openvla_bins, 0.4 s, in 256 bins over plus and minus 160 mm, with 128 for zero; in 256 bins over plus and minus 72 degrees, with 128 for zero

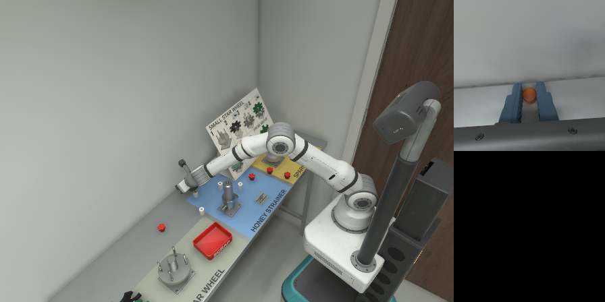R -220 164 1436, -51 29 81, 61 -55 58, 17. Base. Camera 1912, -6 -76 -65

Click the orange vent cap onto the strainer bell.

149 103 86 128 126 126 0 128 128 128
